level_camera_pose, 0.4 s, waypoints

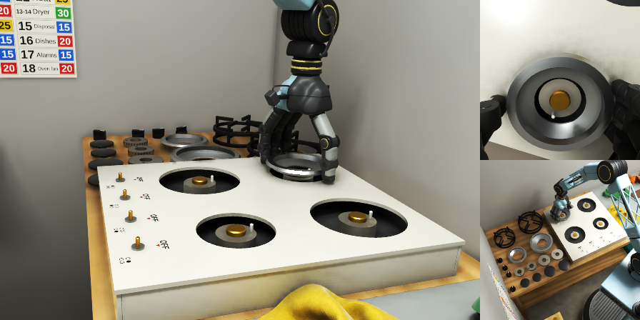R 135 279 912, 1 100 0, -62 1 79, 131, tips 0 -78 176, 30 70 178, 0 76 177, -30 70 179. Camera 365, 1 30 95, 100 -4 0
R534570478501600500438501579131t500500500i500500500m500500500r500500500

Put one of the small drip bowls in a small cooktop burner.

R534571478501600500438501579134t500499500i500501500m500501500r500501500
